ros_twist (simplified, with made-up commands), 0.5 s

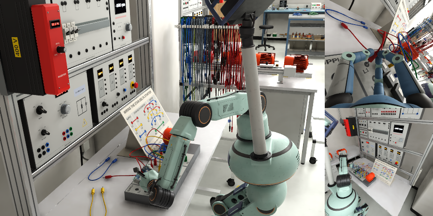R 368 358 91, 62 -77 -14, -75 -64 19, 6, tips 0 -21 146, 5 1 146, -5 3 147. Base. Camera -168 1511 881, 33 -87 -36, -94 -34 -3

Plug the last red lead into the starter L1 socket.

twist: {linear: {x: -0.001, y: -0.002, z: -0.004}, angular: {x: 0.00, y: 0.00, z: 0.00}}
gripper: {position: 0.009}
thumb: {thumb_x: 0.000, thumb_y: 0.000, thumb_z: 0.000}
index: {index_x: 0.000, index_y: 0.000, index_z: 0.000}
middle: {middle_x: 0.000, middle_y: 0.000, middle_z: 0.000}
cmd_vel: {linear: {x: 0.000, y: 0.000}, angular: {z: 0.000}}
